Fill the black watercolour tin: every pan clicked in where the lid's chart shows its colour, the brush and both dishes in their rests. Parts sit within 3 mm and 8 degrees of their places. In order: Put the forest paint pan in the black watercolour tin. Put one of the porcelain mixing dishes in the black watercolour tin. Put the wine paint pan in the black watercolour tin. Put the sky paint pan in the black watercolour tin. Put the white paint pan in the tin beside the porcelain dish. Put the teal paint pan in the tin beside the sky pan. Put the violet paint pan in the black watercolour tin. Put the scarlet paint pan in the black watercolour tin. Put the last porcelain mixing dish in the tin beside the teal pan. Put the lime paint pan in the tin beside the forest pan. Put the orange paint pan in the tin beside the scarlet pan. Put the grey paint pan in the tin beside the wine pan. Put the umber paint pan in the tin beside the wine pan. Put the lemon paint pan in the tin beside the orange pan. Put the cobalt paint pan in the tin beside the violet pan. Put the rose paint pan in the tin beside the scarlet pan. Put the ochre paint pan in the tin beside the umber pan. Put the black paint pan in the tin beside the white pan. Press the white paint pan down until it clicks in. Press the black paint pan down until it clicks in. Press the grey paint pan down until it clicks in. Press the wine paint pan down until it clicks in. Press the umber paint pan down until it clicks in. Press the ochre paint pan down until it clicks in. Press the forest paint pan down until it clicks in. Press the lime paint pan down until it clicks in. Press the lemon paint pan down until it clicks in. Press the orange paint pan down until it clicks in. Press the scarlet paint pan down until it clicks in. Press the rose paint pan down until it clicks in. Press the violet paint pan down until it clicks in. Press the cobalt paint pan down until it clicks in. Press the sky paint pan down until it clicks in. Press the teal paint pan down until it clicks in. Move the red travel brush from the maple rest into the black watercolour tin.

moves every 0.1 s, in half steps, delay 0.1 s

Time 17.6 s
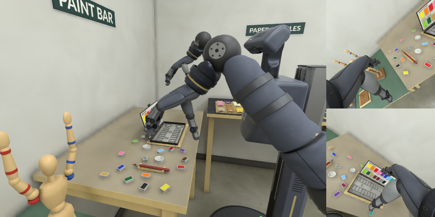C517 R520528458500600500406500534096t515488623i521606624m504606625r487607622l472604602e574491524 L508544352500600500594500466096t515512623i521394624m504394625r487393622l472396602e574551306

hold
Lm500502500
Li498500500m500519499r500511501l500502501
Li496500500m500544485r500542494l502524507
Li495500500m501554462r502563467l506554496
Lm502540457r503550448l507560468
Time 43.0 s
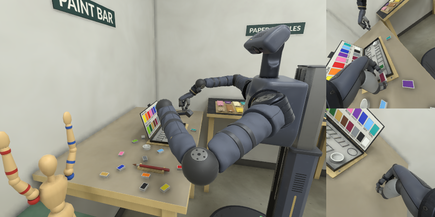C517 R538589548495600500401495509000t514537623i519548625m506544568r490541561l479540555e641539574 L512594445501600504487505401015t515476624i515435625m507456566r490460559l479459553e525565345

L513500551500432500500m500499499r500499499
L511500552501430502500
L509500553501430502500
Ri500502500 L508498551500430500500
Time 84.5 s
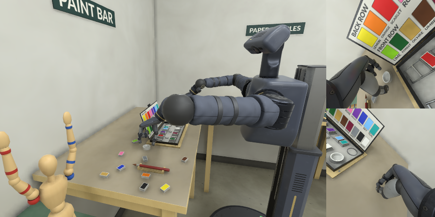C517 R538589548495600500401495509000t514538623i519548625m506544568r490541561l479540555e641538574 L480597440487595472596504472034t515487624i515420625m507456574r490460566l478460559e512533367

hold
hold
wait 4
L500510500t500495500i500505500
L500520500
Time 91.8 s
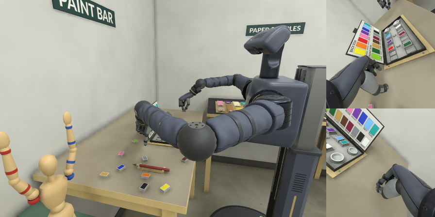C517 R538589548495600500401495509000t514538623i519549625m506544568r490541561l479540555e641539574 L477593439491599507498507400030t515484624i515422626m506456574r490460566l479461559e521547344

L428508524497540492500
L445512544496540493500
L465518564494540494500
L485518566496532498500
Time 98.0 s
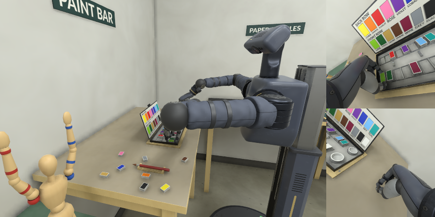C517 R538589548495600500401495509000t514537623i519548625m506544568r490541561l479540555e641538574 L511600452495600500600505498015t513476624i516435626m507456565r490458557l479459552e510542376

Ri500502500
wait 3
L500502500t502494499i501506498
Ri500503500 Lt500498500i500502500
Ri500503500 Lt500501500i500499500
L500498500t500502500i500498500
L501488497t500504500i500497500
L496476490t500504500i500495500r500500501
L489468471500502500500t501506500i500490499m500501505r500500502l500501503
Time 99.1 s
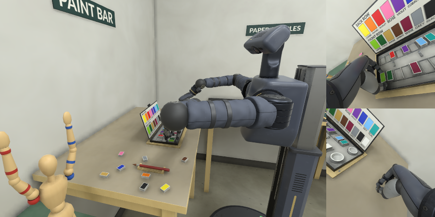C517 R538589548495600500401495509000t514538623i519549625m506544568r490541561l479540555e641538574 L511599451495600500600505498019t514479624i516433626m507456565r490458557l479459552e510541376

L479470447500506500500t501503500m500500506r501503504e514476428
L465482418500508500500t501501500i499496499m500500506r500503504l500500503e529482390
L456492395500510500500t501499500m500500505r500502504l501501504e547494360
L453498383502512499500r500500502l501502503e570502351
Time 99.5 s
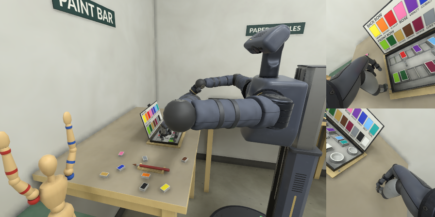C517 R538589548495600500401495509000t514538623i519549625m506544568r490541561l479540555e641539574 L506594440495600500600505494028t514483624i515424625m507456570r490460561l478459555e514537360

Ri499502500 L452498381500512500500r500500502l501501503e584504358
L452500381500510500500r500500502l500500502e597510369
Ri500502500 L452502381500510500500l500500501e605512385
Ri500502500 L452504384500510500500r500499501e603514408
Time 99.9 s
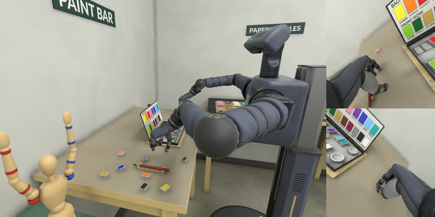C517 R538589548495600500401495509000t514538623i518549625m506544568r490541561l479540555e641538574 L495594414495600501599505486027t515482624i515424625m507457574r490461564l479461559e532538329

Ri500502500 L455506389500510500500r500499501e593512430
Ri500502500 L465514409500510500500
Ri500502500 L473518434498506501500
Ri500502500 L484516463498502501500
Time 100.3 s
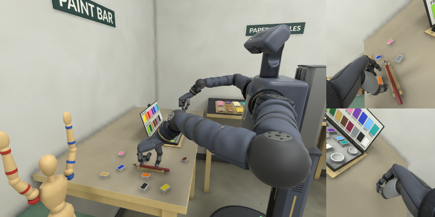C517 R538589548495600500401495509000t514538623i518548625m506544568r490541561l479540555e641538574 L486595390496600502597505478027t515482624i515424625m507457574r490460566l479461559e552541314

Ri500502500 L493512485
Ri500502500 L498508497
Ri500502500
Ri500502500
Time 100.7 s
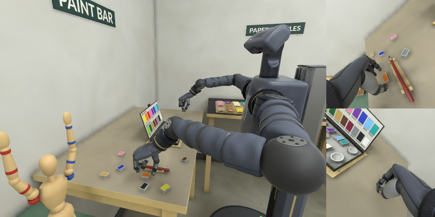C517 R538589548495600500401495509000t514538623i519548625m506544568r490541561l479540555e641538574 L484598385495600501597505477027t515482624i515424625m507457574r490460566l479461559e555542312

Ri500502500
Ri500502500 L501500502500502500500
Ri500502500
Ri500502500
Ri500502500 Lt500496500i500504500
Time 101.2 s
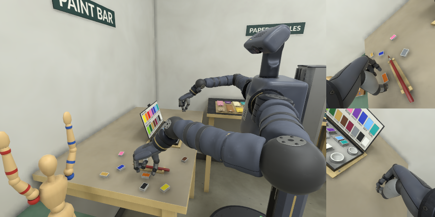C517 R538589548495600500401495509000t514538623i519548625m506544568r490541561l479540555e641538574 L484598385495600501597505476027t515482624i515424625m507457574r490460566l479461559e555542312

L500508500t500495500
L501516502500502500500t500495500i500504500
L501516502t500496500i500504500
L500514500t500496500i500504500
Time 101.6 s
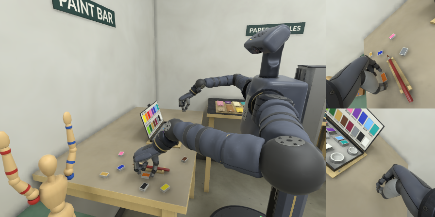C517 R538589548495600500401495509000t514538623i519548625m506544568r490541561l479540555e641538574 L484600386495600501597505475020t515477624i515428625m507457574r490460566l479461559e555542312

Lt500496500i500504500
L500502500t500496500i500504500
Lt500495500i500504500
Lt500497499i500502499
Lt500493498i501506498m500500498r500500498l500500498
L498494501m500500497r500500497l501500497
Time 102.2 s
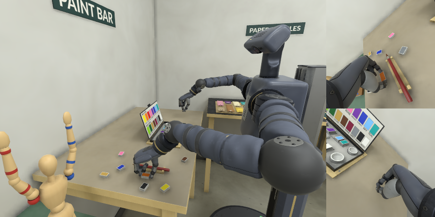C517 R538589548495600500401495509000t514538623i519548625m506544568r490541561l479540555e641538574 L484602386495600501597505475015t515474625i515432625m507457574r490460566l479461559e555542312

Ri500502500 L499484503i501507499m500500497r500500497
L503472512t501493499m500500497r500500497l501499497
L505464527m500500497r500500497
L508468559m500500497r500500497l500500498
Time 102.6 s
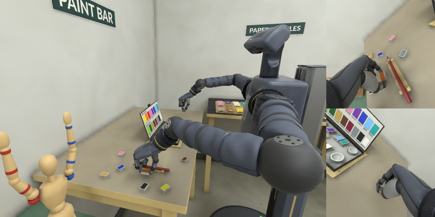C517 R538589548495600500401495509000t514538623i519548625m506544568r490541561l479540555e641538574 L484597388495600501597505475014t515473624i515432625m507457570r490460562l479460555e554542312

L512478587m500500497r500500497l500500498
L516492610500502500500e416484562
Ri500502500 L518498620m500499498r500499498
Ri500502500 L520500624m500499498l500499499
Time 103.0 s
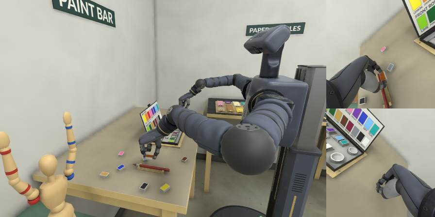C517 R538589548495600500401495509000t514538623i519548625m506544568r490541561l479540555e641538574 L487594408495600501597505474014t515473625i515432625m507456566r490460559l479460553e541539321

Ri500502500 L521500626
Ri500502500 L519500625r499498499e421488615
Ri500502500 L519500625e432488622
Ri500502500 L519502622500502500500e446496621
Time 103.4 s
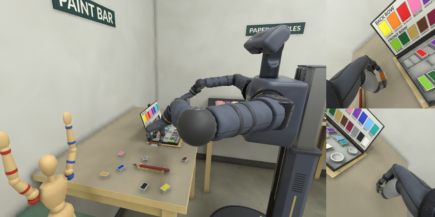C517 R538589548495600500401495509000t514538623i519548625m506544568r490541561l479540555e641538574 L491594436495600501597505474014t515473625i515432625m507456565r490458557l479459552e521537344

L520506615e460500617
L516510594
L512512568
L505510539
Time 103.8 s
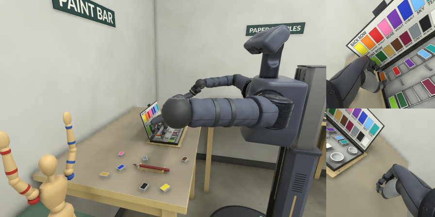C517 R538589548495600500401495509000t514538623i519548625m506544568r490541561l479540555e641539574 L495595459496600501596505474014t515473625i515432625m507456565r490458557l478459552e511537370

L501510513
L501506502
hold
hold
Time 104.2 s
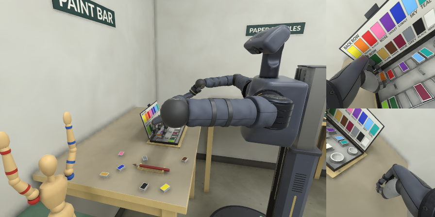C517 R538589548495600500401495509000t514538623i519548625m506544568r490541561l479540555e641539574 L495597462495600501596505474014t515473625i515432625m507456565r490458557l478459552e510538375

hold
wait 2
L502508499500502500500
L502516499
L502518499500502500500
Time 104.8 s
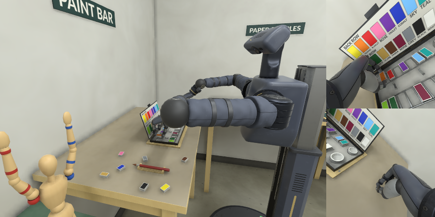C517 R538589548495600500401495509000t514538623i519548625m506544568r490541561l479540555e641539574 L495598462495600501596505473014t515473625i515432625m507456565r490458557l478459552e510539375

L502516499
hold
hold
hold
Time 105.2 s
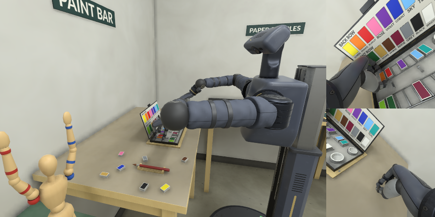C517 R538589548495600500401495509000t514538623i519548625m506544568r490541561l479540555e641539574 L496600462495600501596505472014t515473625i515432625m507456565r490458557l478459552e510541375

Lt500495499i500505499
L499500498t500498500i500502500
Lt500501500i500499500
L500498500t500502500i500498500
L499488498t500503500i500497500
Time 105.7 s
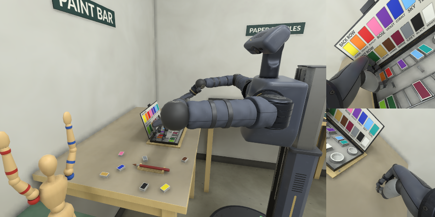C517 R538589548495600500401495509000t514538623i519548625m506544568r490541561l479540555e641539574 L496600462495600501596505472015t515474625i515431625m507456565r490458557l478459552e510541375

L497474492500504500500t500504500i500496500
L490468473501518502500t500507500i500495500m500501504r500501504l500502502e509478450
L483472449500530500500m500500506l501502503e518476416
L473482423500544500500m500500506l500501505
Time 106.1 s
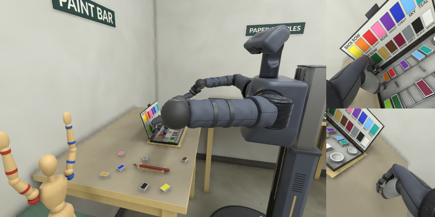C517 R538589549495600500401495509000t514538623i519548625m506544568r490541561l479540555e641538574 L495596460495600502594505466022t515479625i515427625m507456565r490458558l478460553e511538370

L467492405500556500500i500499500m499500505r500500502
L468498402500560500500m499501504r500500502l500500503e561496375
L472500409501556497500r500500502e560490399
L472500416502552499500m500500501r500500502l501500502e552498425
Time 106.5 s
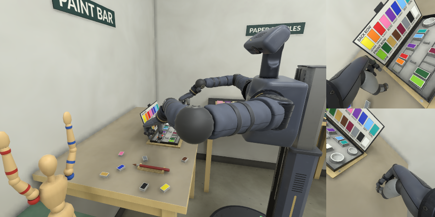C517 R538589548495600500401495509000t514538623i519548625m506544568r490541561l479540555e641539574 L488594441496600503574505433027t515482625i515425625m506457573r490459562l478461558e522536343

L470502422500550500500r500500502
L473508423500548500500
L477510432501544502500r500501501
L481514443501538502500r500501501
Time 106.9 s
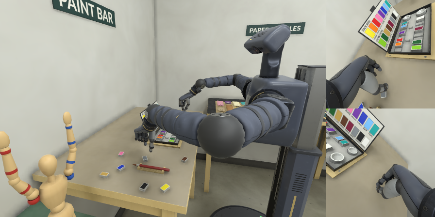C517 R538589548495600500401495509000t514538623i519548625m506544568r490541561l479540555e641538574 L482594423498600505544505411027t515482625i515424625m506457574r490459565l479461560e532537330

L488514465500524500500
L495512484500512500500
L500508496
hold
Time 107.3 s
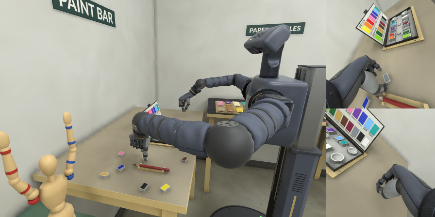C517 R538589548495600500401495509000t514538623i519549625m506544568r490541561l479540555e641538574 L479597414499600506527506404027t515482625i515424625m506457574r490460566l479461560e534540327

hold
Ri500502500 L500510500497502499500t500497500i500503500
L501520497t500494500i500505500
L501522497500502500500i500505500
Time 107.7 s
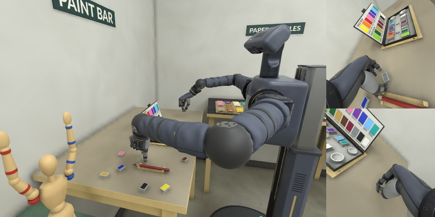C517 R538589548495600500401495509000t514538623i519548625m506544568r490541561l479540555e641538574 L479599414499600505525505403025t515481625i515426625m506457574r490460566l479461560e534540327

L499518498t500495500i500505500
Lt500495500i500505500
Lt499495500i500506500
Lt500494500i500506500
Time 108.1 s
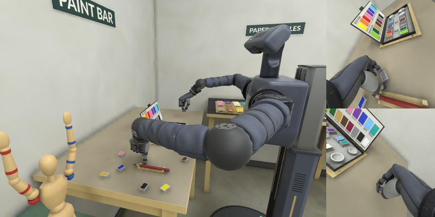C517 R538589548495600500401495509000t514538623i519548625m506544568r490541561l479540555e641538574 L479602413499600505525505403017t515476625i515431626m506457574r490460566l479461560e534542328

Lt500498499i500502499
Lt500493498i501505498l500500499
L500500500t500490498i501507498m500500497r500500497l500500497
L501492502
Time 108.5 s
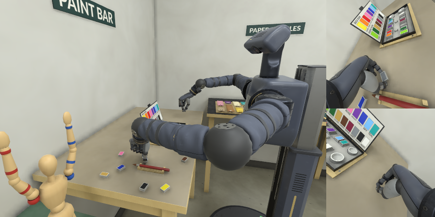C517 R538589548495600500401495509000t514538623i519548625m506544568r490541561l479540555e641538574 L479602413499600505525505403015t515475625i515434625m506457574r490460565l479461559e534542328

L504474510500496500500m500500497r500500497l501500497
L513460520500490500500t501492498i501508498m500500497r500500497l501499498
L528464546500480500500t501493498m500500497l501499498e496476505
L542476568500470500500m500500497r500500497l500500498e486472516
